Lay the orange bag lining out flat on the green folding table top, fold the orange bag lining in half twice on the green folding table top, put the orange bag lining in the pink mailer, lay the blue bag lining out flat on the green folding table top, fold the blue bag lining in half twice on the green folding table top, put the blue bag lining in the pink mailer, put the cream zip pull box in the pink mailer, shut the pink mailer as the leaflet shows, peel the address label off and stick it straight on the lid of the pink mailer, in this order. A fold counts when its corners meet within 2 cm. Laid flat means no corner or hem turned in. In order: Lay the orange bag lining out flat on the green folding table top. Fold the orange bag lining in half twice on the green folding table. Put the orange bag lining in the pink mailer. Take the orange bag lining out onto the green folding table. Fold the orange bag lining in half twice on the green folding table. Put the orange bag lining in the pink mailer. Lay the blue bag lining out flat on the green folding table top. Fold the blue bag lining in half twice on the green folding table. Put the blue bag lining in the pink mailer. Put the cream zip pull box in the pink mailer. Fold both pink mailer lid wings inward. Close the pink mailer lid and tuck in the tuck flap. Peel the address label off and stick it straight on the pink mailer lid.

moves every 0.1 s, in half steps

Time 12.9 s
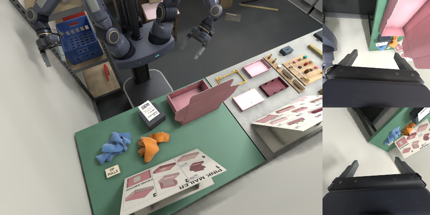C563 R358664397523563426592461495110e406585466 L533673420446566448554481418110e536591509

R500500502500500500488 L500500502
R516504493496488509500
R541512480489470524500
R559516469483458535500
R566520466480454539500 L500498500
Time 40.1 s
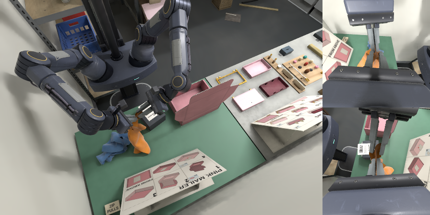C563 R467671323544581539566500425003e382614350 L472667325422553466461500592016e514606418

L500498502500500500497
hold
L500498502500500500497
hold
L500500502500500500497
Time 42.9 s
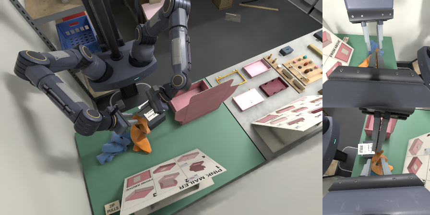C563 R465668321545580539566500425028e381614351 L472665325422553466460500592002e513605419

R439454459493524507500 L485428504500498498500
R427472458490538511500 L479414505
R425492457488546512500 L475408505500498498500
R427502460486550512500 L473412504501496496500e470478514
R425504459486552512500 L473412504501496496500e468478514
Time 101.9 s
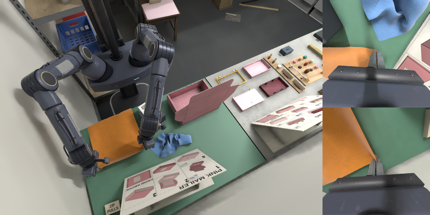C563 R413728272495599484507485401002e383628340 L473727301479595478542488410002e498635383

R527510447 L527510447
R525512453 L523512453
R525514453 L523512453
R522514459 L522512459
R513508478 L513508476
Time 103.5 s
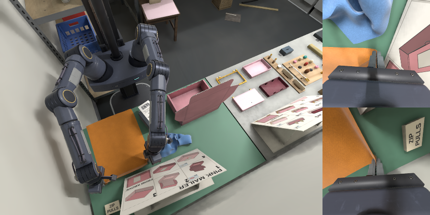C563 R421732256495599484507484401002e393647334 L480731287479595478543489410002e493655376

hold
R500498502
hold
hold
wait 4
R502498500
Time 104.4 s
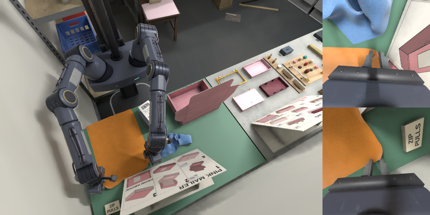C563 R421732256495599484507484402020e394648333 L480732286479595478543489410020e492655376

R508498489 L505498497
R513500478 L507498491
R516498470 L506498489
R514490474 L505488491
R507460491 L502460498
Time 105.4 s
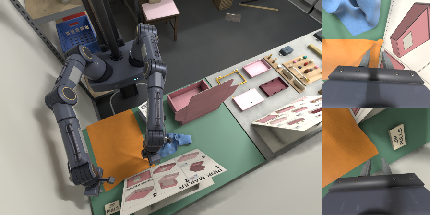C563 R423720254498598481502481402037e394643335 L480719284482596478539486409042e489652376

R493478548491516489500e452428524 L489478507497512490500
R493488564490520483500e445420533 L485486508496518483500
R491498578489526478500e448418541 L477494509497522481500
R491502592487530474500 L475494509495528477500
R493502606488534468500 L469494508494532473500e473480502
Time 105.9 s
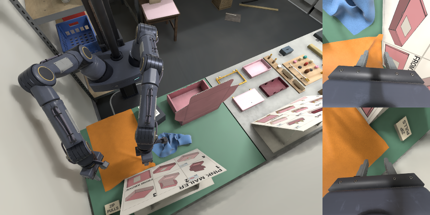C563 R421717270509595471478473406046e381621345 L475716285492597477520479404046e485645377

R492498614491534466500 L466492509492538469500
R492498618495534465500 L462492509493542467500
R493496620497534465500 L458492508493546463500
R494496614500532468500 L456492508493548463500
R496492617504532470500 L454490508491550462500
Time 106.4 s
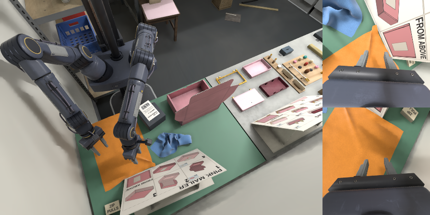C563 R419717299526588460444480420046e376603362 L465714287511595470476474407046e475638378

R494490618510532475500 L454490508491552462500
R494488618513530482500 L452490510493554461500
R490488616516530488500 L453488508493554461500
R489486611517532494500 L453490508495550465500
R488486599516530500500 L461492507496542469500
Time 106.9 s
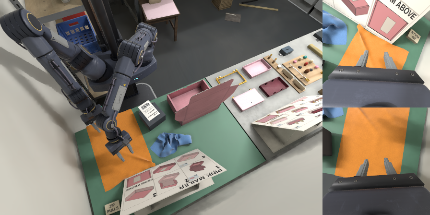C563 R416714328529588461421499438046e379592379 L452712288525586456429485431046e463631382

R489486593517526506500 L467492506496540471500
R487488581515524508500 L471492504497534477500
R488488575513524510500 L471492504499530480500e487494508
R490490555509516509500 L479494503498522486500e494498503
R496494526 L491496505499510494500
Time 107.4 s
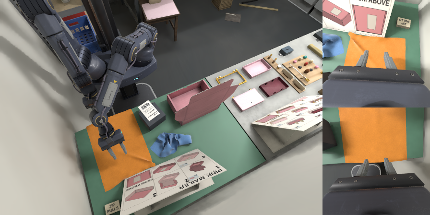C563 R413711348516593467410500456046e388586399 L445711289527580446411500455046e458629384

R499498508502502502500
hold
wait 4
R502498502
hold
hold
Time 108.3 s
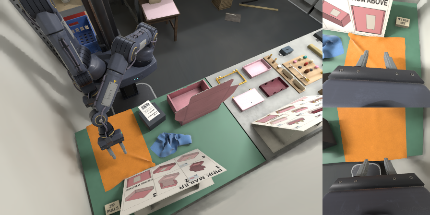C563 R413711349515594468410500457046e388586400 L445711289527580446410501456046e458628384

R505516493 L508516485
R509538481 L517538464
R510558469 L526560447
R510564469 L528564443
R509554479 L522554457
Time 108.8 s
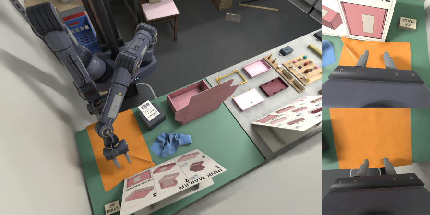C563 R415723343514594468410499457046e398592384 L450723278527580446410501456046e459642378

R508542487 L514542472
R505534493 L508532483
R503532496 L505530491
R502520500 L505520497
R502506502 L502506500
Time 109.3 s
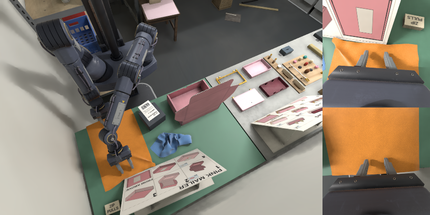C563 R416731341515594468410500457046e404599373 L451731274527580446410501456046e459654375

hold
hold
hold
R500500500 L502502500
R500504500 L504504499
R502506500 L504506499
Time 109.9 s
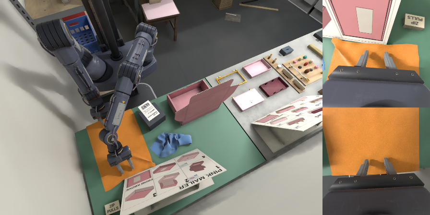C563 R416732341515594468410500457046e405599373 L452731274527580446410501456046e459655375

R502504500 L502504498
R502504500 L502506498
R502504500 L502506498
R502504500 L505504497
R502504500 L503504496
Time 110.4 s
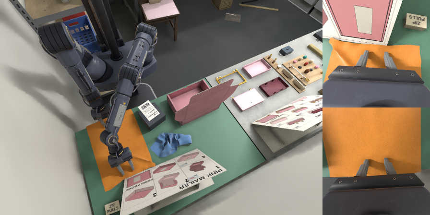C563 R416733340515594468410500457046e406601371 L452733272527579446410501456046e458658374

R502504500 L502506498
R502506500 L502508498
L504508501
R502504500500500500497 L504508503500500500497
hold
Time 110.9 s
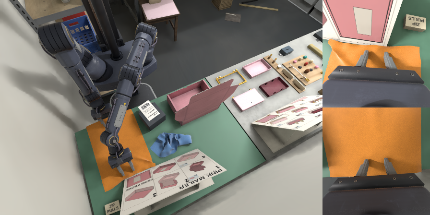C563 R416733340515593468410500457046e405601370 L452733271527579445410500456046e459660374

L504510503502500498500
R500504500500500502500 L504510503502500498497
R500504500500500502497
L503508505502500498497
R500504502500500500497
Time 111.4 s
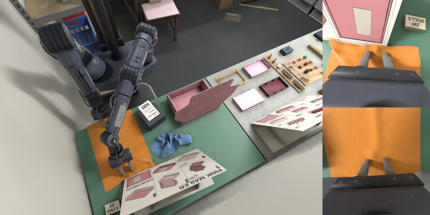C563 R416733340515594468410500457041e406601371 L452733271527579445410500456038e458661374

L503510505502500500497
R498506502500500502497
L505510505502500498497
R498504502500500500497
hold
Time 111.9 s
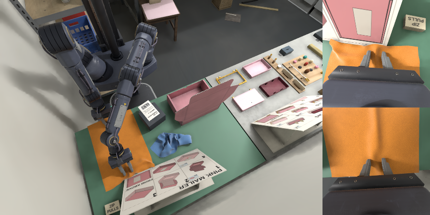C563 R416733340515593468410500457032e405601370 L452733271527579445410500457032e458661374

R498504502500500502497 L503510506502500500497
R500506502
R500506502500500502497 L503510505502500498497
hold
R498504502502502500497 L503512505502498498497
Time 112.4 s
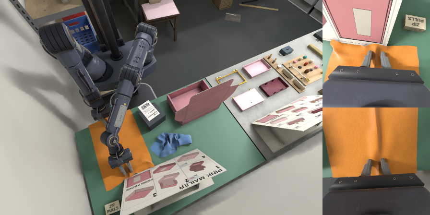C563 R417733340515593467410500457027e406601371 L452733271527579445410500457026e458661374

hold
R498504502500500502497 L503512505502500500497
L503510505
R498506502500500502497 L503510506502500500497
hold
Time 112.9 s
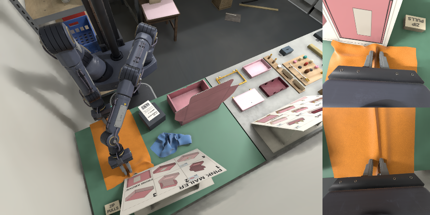C563 R416733340515593467410500457019e406601371 L452733271527579445410500456018e459661374

R497506504502500500497 L503512505502500498497
hold
R497504504500500502497 L503512505502500500497
hold
R499506504502500502497 L503510506502500500497
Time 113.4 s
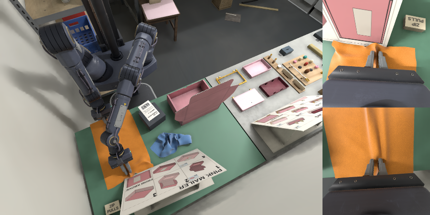C563 R416733340515593467410499457014e406601371 L452733271527579445410500457012e459661374

R499506504502500500500
R497506504502500500497 L501512504
hold
R498506502500500502497 L503512505502500500497
hold
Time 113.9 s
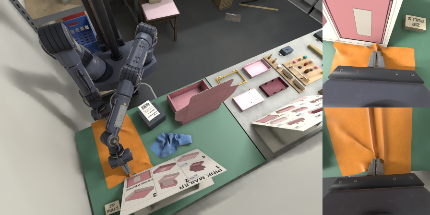C563 R416733340515593467410500457002e406601370 L453733271527579445410500457002e459661374

L501512506502500500497
hold
L501512504
L501512504502500500507
R497504504
hold
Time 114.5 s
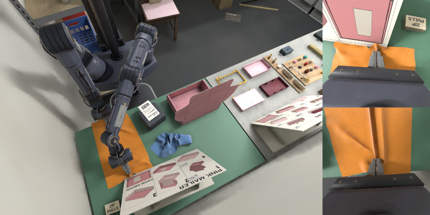C563 R416733340515593467410499457002e406601371 L453733271527579445410500457002e459661374

hold
hold
hold
R496478499498502500500 L496484501501502508500
R491450493494502497500 L490454497498506518500
R480416485490500497500 L477414489493508523500
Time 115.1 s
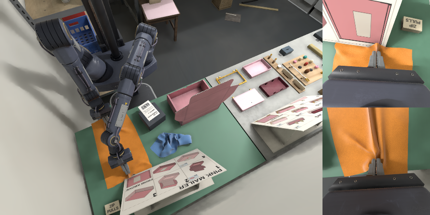C563 R416728338516593465409500458002e402597375 L452729270521580444409495458002e461656374

R468402483490498497500 L465398487489508523500
R460396480492500497500 L456392484485508522500
R456400480494500497500 L454400482483508518500
R462418483494500497500 L460418484486506514500
R467436487 L467436487490506511500
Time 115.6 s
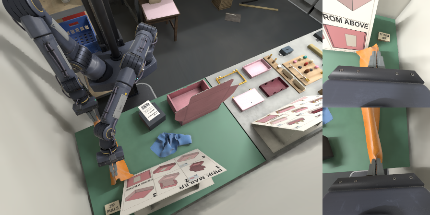C563 R406704333519590460410500457002e375587397 L441704266504575434409475466002e464643377

R473446490496500499500e414504541 L471446490492504511500
R479456503500498500500e370526520 L475456492493504509500
R479472503500500500500e338554488 L478470497493502505500
R477478493496502501500e362560479 L482480498495502503500
R479482491496502501500e420542491 L482482498497502504500
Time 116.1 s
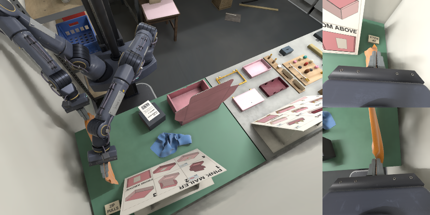C563 R399694332520589459410500457002e343596400 L435695263497571430410467470002e463641378

R476478497e450528511 L480480499497502506500
R497498504500500502500 L501502504500500498500
hold
hold
R502498502
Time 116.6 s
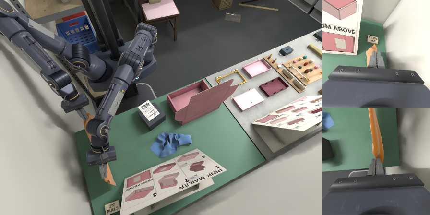C563 R399694331519589459410499457002e343595400 L434694263497571430410468471002e462642378

hold
hold
hold
hold
L501498504
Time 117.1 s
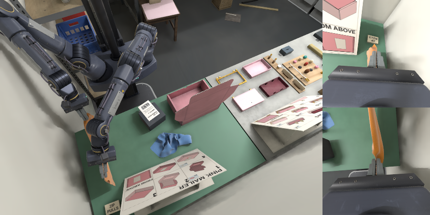C563 R399694331519589459410499457002e344595400 L434694263497571430410468470002e462642378

hold
hold
hold
hold
hold
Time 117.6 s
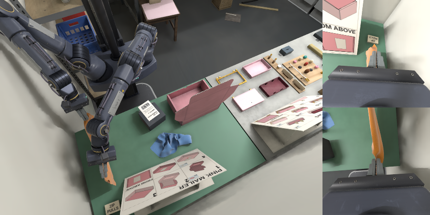C563 R399694331519589459410499457002e344595400 L434694263497571430410468470002e463641378

hold
hold
hold
hold
hold
hold
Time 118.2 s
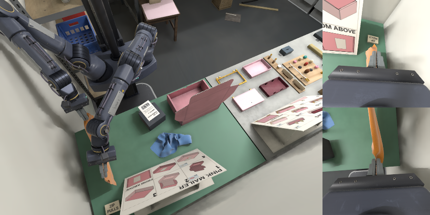C563 R399694331519589459410499457002e344595400 L434694263497571430410468470002e463641378

hold
hold
hold
Re507496505
Re523486511
Re531482512
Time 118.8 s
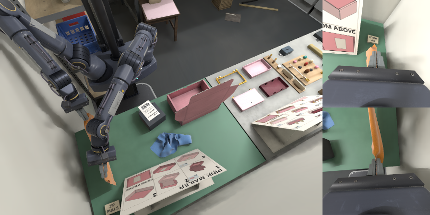C563 R399694331519589459410499457002e346594401 L434694263497571430410468470002e463642378

Re529484510
Re523488507
hold
hold
Re502498502
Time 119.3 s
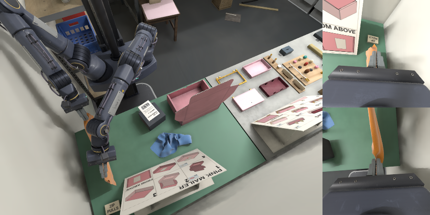C563 R399694331519589459410499457002e350592402 L434694263497571430410468470002e463642378

hold
hold
R512508514502500502500 L511508512499500504500
R525518526501502506500 L519518523501502506500
R532522531503502510500 L528524528501502506500
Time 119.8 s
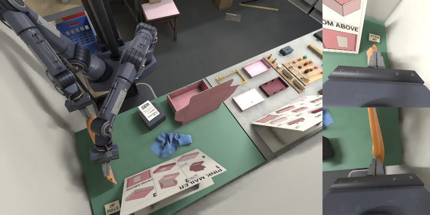C563 R402697334516590459410497457002e357589402 L437697266495572430411465471002e466639378

R532522529503502510500 L526524528501502504500
R533528527501502508500 L527530526503500505500
R535532527499502508500 L531532524
R537536525499502508500 L537536523504502503500
R539540526499500510500 L539540524506502501500
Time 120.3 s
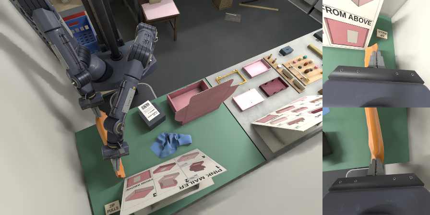C563 R411706340508591459409490459002e385586402 L445706272492573432412463471002e473634380

R541542524499502510500 L541544524506500501500
R543544524499502508500 L541544522506500501500
R543544522499502508500 L543544522506500501500
R543544522499502510500 L543544522506500501500
R543544522497502510500 L543544524506500501500
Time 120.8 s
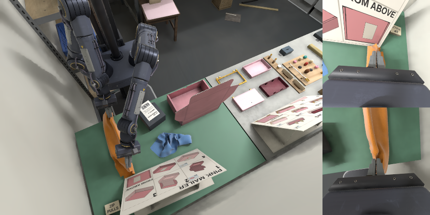C563 R423718346499591458410481461002e417593404 L456718277492577436412464469002e481635380

R541540524497500508500 L541542524504502501500
R541538524497500508500 L541540524504502501500
R543534522499502506500 L543536522504500501500
R543528522499502506500 L541528522504500501500
R541524522 L541524522504500499500
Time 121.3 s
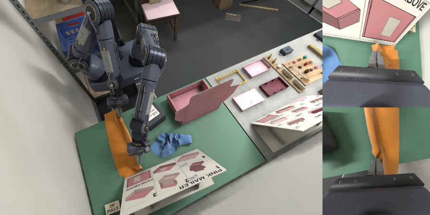C563 R434727351492590456411474463002e435604412 L467727282491579439412465468002e489637380

R541520522497500504500 L541520522
R538516519 L538516519
R524508513500500502500 L526510514502500500500
R509502505
L500498502
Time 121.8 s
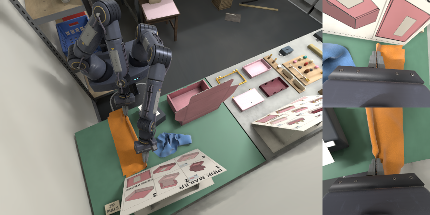C563 R440730354491589456411472463002e440608417 L473730285491580441412466468002e495637382

hold
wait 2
L498498502
R496498499 L496498501
hold
hold
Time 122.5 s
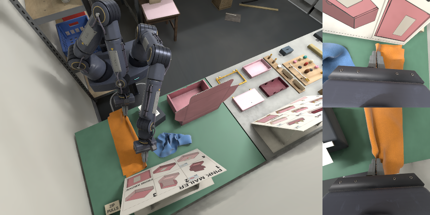C563 R440730354491589456411473463002e440608416 L473730285491580441412466468002e494637382

hold
R500500502500500500528 L500500500498500500528
hold
L498498502500500500500
hold
hold
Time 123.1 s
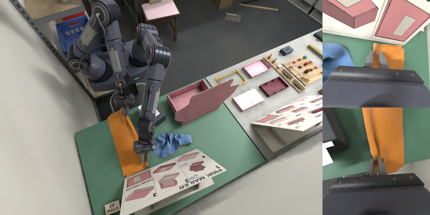C563 R440730354491589456411473463019e440608416 L473730285491580440412466468023e494637382

hold
hold
hold
hold
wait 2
R500482502 L502484502
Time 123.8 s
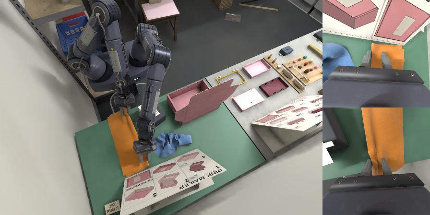C563 R440730354491589456411473463030e440608416 L473730285491580440412466468030e494637382

R501458504 L501460504
R492448497501500496500 L486446498500500498500e501478510
R476456487503498494500 L457452488501500496500e476488499
R457474474507498491500 L431470476501498496500
R448490467510498487497 L411486470501498494497
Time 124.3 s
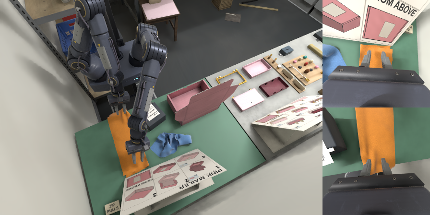C563 R435720351496591459410479461030e428598412 L464720282493580441411468467030e490633382

R448502467508498489500 L417498470
R455508474505498493500 L433506477501498496500
R466512483503500496497 L458512486
R469516488 L465516489500500500497
R479516493500500500497 L479514491
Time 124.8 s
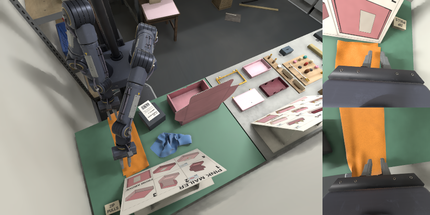C563 R424723344501593462410485460022e421596397 L450723277495581441411470466024e476640378

R490508497 L490506497500500500497
R498500500500500500497 L498500502
L499498504500500500497
R502498502500500500497 L500498502
L500498502500500500497
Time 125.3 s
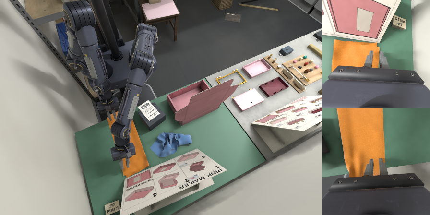C563 R424724344501593463410485459016e422597396 L449724276496581442411470466015e475641377

R500498502500500500497
L500498502498500500497
R500498502498500500497
L500498502500500500497
R502500502500500500497
